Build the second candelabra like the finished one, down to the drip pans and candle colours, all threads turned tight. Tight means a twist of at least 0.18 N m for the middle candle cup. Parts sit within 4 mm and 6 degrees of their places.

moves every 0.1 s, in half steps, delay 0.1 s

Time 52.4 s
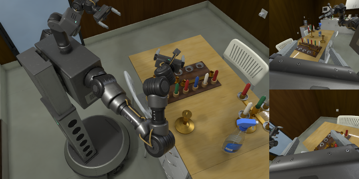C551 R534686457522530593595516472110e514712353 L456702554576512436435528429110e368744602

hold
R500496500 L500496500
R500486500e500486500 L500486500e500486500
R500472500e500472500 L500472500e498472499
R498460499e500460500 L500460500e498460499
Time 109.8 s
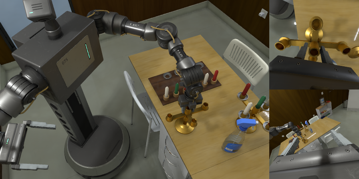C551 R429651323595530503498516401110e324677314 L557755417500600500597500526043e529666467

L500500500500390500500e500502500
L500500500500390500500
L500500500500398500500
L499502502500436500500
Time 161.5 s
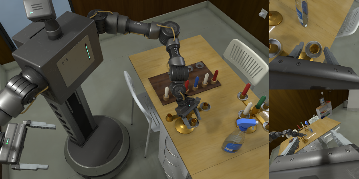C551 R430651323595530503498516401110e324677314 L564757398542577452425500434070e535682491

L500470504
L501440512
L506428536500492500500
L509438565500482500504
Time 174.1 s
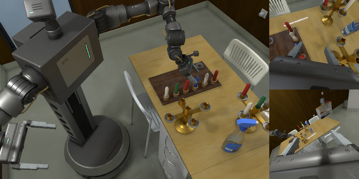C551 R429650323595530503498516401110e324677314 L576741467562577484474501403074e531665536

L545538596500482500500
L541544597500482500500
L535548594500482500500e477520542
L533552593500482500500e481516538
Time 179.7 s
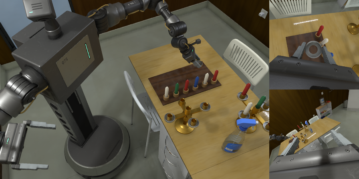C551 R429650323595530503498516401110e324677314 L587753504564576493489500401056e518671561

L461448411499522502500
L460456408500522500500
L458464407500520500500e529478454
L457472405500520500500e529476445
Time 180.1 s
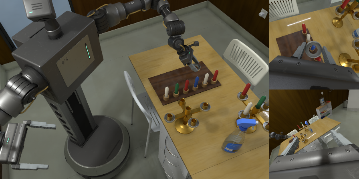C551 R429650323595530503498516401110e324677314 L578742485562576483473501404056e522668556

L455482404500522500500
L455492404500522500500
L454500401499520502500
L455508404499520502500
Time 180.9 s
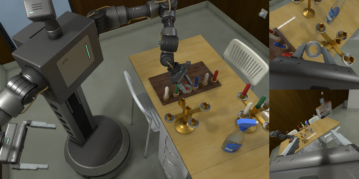C551 R430651323595530503498516401110e324677314 L559742443554577465445501417056e534665527

L472520444500514500500
L482526461500510500500
L490518483
hold
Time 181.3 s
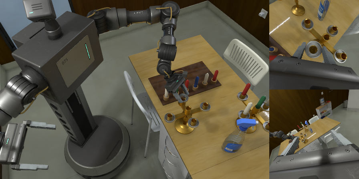C551 R429650323595530503498516401110e324677314 L554747432551577461438501422056e536668515

hold
L500500500
hold
hold
hold
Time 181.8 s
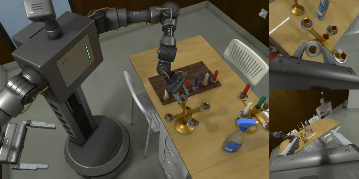C551 R429650323595530503498516401110e324677314 L553747431551577461438501422056e536669515

L500502500
L502504501
L502508501
L499512502
L499512502
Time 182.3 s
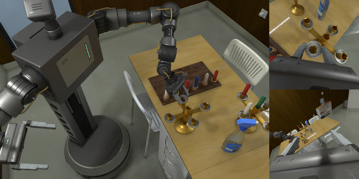C551 R429650323595530503498516401110e324677314 L554748431551577461438501422056e536670515

L500510500
L500512500
hold
hold
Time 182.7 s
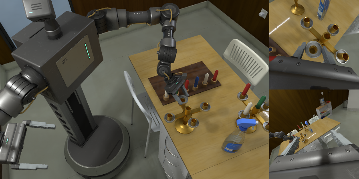C551 R429650323595530503498516401110e324677314 L554749431551576461438501422056e536671515

hold
L499500502497500497500
L500486500494500493500
L500488500490500489500
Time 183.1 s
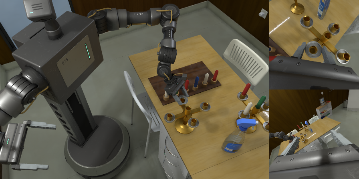C551 R430651323595530503498516401110e324677314 L554750431552576460438501422056e536672515

L500494500489500486500
L499502502491500490500
L499504502
L500508500
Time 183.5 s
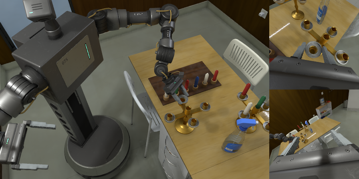C551 R429650323595530503498516401110e324677314 L554749432557569455438501421056e535675520

L500508500
hold
hold
hold
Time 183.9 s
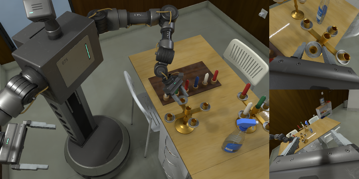C551 R429650323595530503498516401110e324677314 L554750432557568455438501421056e535676520

hold
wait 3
L499510502
L499522502
L499526502
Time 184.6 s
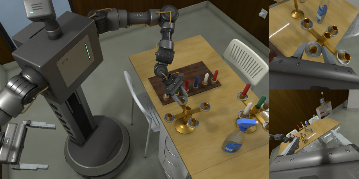C551 R429650323595530503498516401110e324677314 L554752432557569455438501421056e535677520

L500522500e499508497
L500518500e500504496
L500510500500500500514e499504497
Le498504499
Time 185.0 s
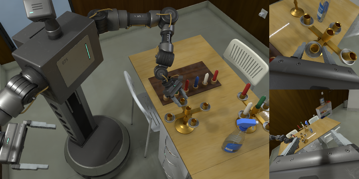C551 R429651323595530503498516401110e324677314 L554756432558568455438501421056e535679520

hold
L500502500
hold
hold
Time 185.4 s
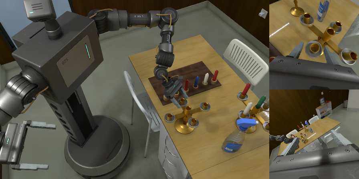C551 R430650323595530503498516401110e324677314 L554757432557569455438501421070e535680520

hold
L501472503
L503446508
L509436524501494503500
L516438544503488503470
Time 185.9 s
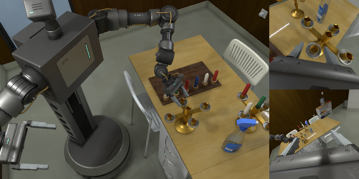C551 R430650323595530503498516401110e324677314 L554751433557568455438501422070e535676521

L523448567503484503500
L529466587504482506500
L532492595504480506500e483482564
L534510596502480505500e480496570
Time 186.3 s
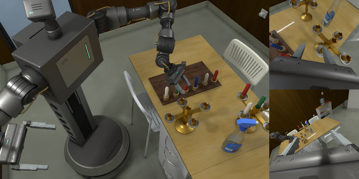C551 R429651322595530503498516401110e324677314 L558740446559571463447500415050e533668530

L532532591502482505500e475508566
L529544583504482506500e478520554
L524548574504484506500e481520544
L518548563503486503500
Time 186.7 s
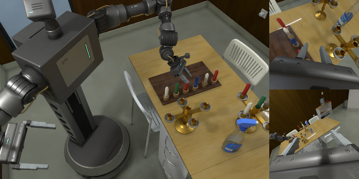C551 R429650323595530503498516401110e324677314 L565746465561574473459500409040e529669543

L515544550501488503500
L512536538501490503500
L507522523
hold
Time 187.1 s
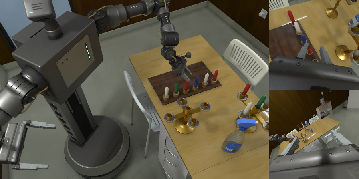C551 R429650323595530503498516401110e324677314 L569755477561576479468500405040e526673549

hold
hold
hold
L500522500
L500542500
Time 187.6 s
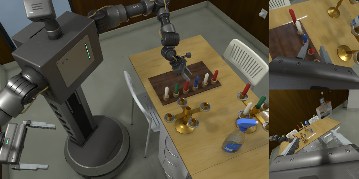C551 R429650323595530503498516401110e324677314 L569756477561577480468500405040e525673550

L500552500
L500548500
L499540502
L499530502
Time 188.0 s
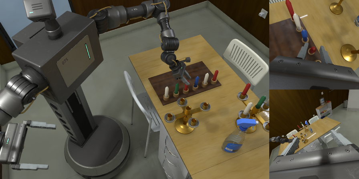C551 R430650323595530503498516401110e324677314 L569766477561577480468500405040e525679548

L497520501
L500512500
hold
hold
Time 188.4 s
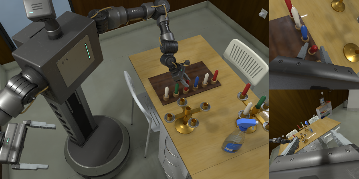C551 R429650323595530503498516401110e324677314 L569771478561576480468500405040e525682548

hold
L498500499500500500460
hold
L500500500
hold
